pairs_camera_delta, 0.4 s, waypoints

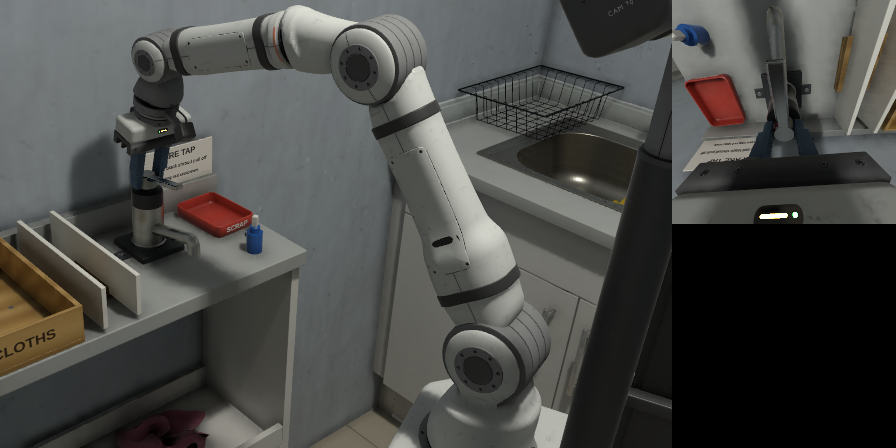R -309 -76 1360, -24 77 59, -70 29 -65, 30. Camera 724, 7 -88 -47

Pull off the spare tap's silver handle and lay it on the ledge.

position x=+0 y=-9 z=-4 rotation rx=+0.1 ry=+0.0 rz=+0.0 grip=-29
